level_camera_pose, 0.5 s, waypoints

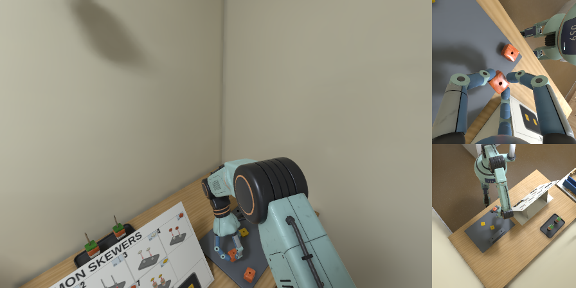R 65 665 434, 28 87 -41, -49 -24 -84, 26, tips 0 -26 146, 12 7 143, -19 14 146. Base. Camera 738, 0 47 88, 100 0 0
R516666359528587459451476416026t500500500i500500500m500500500 B500500500

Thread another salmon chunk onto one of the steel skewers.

R507653371519594470430492429011t500507498i499499500m506489496
